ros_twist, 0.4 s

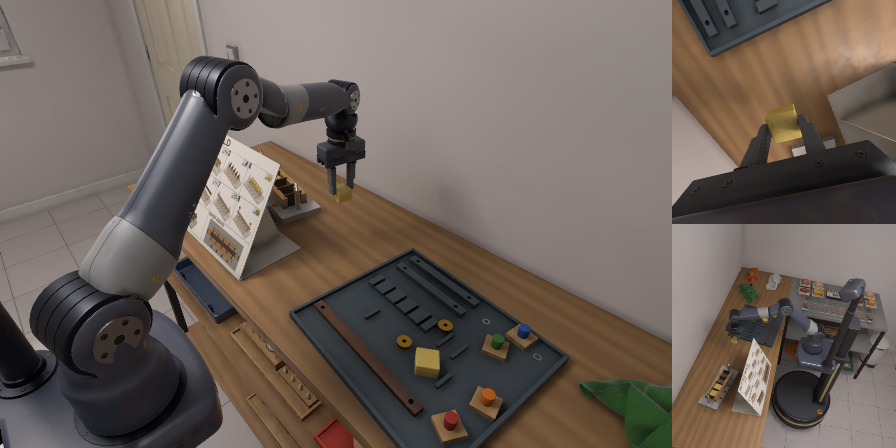R 650 148 173, 0 -1 -100, -98 18 0, 41. Base. Camera 69 -480 649, 55 61 -57, 74 -67 0

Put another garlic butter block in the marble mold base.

twist: {linear: {x: 0.014, y: 0.168, z: -0.017}, angular: {x: 0.00, y: 0.00, z: 0.00}}
gripper: {position: 0.039}
cmd_vel: {linear: {x: 0.000, y: 0.000}, angular: {z: 0.000}}
